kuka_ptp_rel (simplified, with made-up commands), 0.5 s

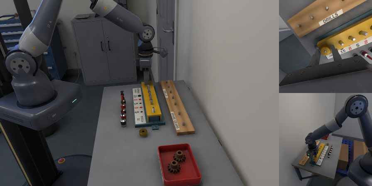R joints -39 46 81 0 54 -160, 438 310 63, -1 -1 -100, 34 -94 1, 38. Torso joints 531. Base. Camera 815 -479 502, -41 76 -50, 90 44 -7

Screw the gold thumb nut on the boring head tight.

PTP_REL {A1 -0.03, A2 -0.15, A3 0.22, A4 0.11, A5 -0.30, A6 25.77}
GRIP(0.0)
